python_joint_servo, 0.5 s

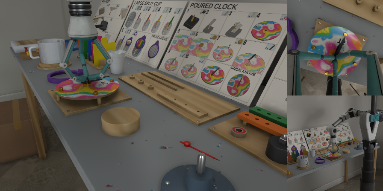R joints 94 3 -120 87 -85 61 5, 422 119 34, 0 0 -100, -22 -98 0, 7, tips 0 -8 166, 8 4 167, -10 6 167. Torso joints 424. Camera 179 -519 284, 53 75 -39, 82 -58 0
arm.servo_j([1.636, 0.047, -2.095, 1.516, -1.479, 1.057, 0.082])
arm.gripper.move(0.007)
arm.move_thumb(0.000, -0.008, 0.166)
arm.move_index(0.008, 0.004, 0.167)
arm.move_middle(-0.010, 0.006, 0.167)
torso.move(0.424)

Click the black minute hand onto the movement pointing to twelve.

arm.servo_j([1.642, 0.050, -2.092, 1.524, -1.477, 1.059, 0.085])
arm.gripper.move(0.000)
arm.move_thumb(0.000, 0.000, 0.162)
arm.move_index(-0.002, 0.000, 0.161)
arm.move_middle(0.000, -0.001, 0.161)
